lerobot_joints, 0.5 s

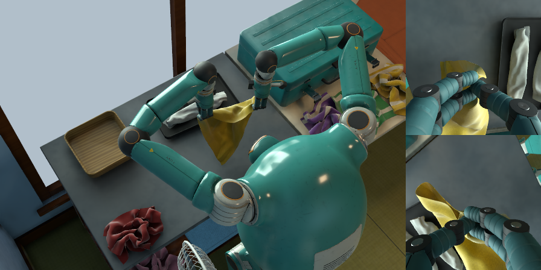R joints 98 60 -70 124 101 -89 -65, 356 -114 1009, 0 1 -100, -87 48 0, 0, tips 0 -7 143, 12 -2 146, -12 2 145. L joints 94 49 -60 110 -85 100 75, 411 84 1032, 4 0 -100, 99 -11 4, 0, tips 0 5 146, 12 -3 147, -12 -3 147. Torso joints 474. Base. Camera -393 620 2466, 43 -29 -85, -53 -85 2
{"right_j1.pos": 98.1, "right_j2.pos": 59.6, "right_j3.pos": -70.3, "right_j4.pos": 123.9, "right_j5.pos": 100.5, "right_j6.pos": -88.7, "right_j7.pos": -65.2, "right_grip.pos": 0, "right_thumb_x.pos": 0.0, "right_thumb_y.pos": -6.8, "right_thumb_z.pos": 143.5, "right_index_x.pos": 11.5, "right_index_y.pos": -2.1, "right_index_z.pos": 145.5, "right_middle_x.pos": -11.5, "right_middle_y.pos": 1.9, "right_middle_z.pos": 145.3, "left_j1.pos": 93.6, "left_j2.pos": 49.2, "left_j3.pos": -59.5, "left_j4.pos": 110.5, "left_j5.pos": -85.4, "left_j6.pos": 99.9, "left_j7.pos": 75.0, "left_grip.pos": 0, "left_thumb_x.pos": 0.0, "left_thumb_y.pos": 4.9, "left_thumb_z.pos": 146.0, "left_index_x.pos": 11.5, "left_index_y.pos": -2.7, "left_index_z.pos": 146.7, "left_middle_x.pos": -11.5, "left_middle_y.pos": -2.8, "left_middle_z.pos": 147.3, "t1.pos": 473.9, "forward.pos": 0.0, "left.pos": 0.0, "turn_left.pos": 0.0}

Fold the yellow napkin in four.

{"right_j1.pos": 99.2, "right_j2.pos": 67.2, "right_j3.pos": -64.7, "right_j4.pos": 126.3, "right_j5.pos": 107.8, "right_j6.pos": -93.0, "right_j7.pos": -86.7, "right_grip.pos": 0, "right_thumb_x.pos": 0.0, "right_thumb_y.pos": 14.8, "right_thumb_z.pos": 130.5, "right_index_x.pos": 11.5, "right_index_y.pos": -19.8, "right_index_z.pos": 134.6, "right_middle_x.pos": -11.5, "right_middle_y.pos": -15.2, "right_middle_z.pos": 135.7, "left_j1.pos": 99.3, "left_j2.pos": 51.3, "left_j3.pos": -60.5, "left_j4.pos": 116.5, "left_j5.pos": -77.0, "left_j6.pos": 98.8, "left_j7.pos": 87.5, "left_grip.pos": 0, "left_thumb_x.pos": 0.0, "left_thumb_y.pos": -21.6, "left_thumb_z.pos": 129.5, "left_index_x.pos": 11.5, "left_index_y.pos": 18.2, "left_index_z.pos": 135.2, "left_middle_x.pos": -11.5, "left_middle_y.pos": 19.5, "left_middle_z.pos": 134.8, "t1.pos": 476.0, "forward.pos": -0.1, "left.pos": 0.0, "turn_left.pos": 0.0}
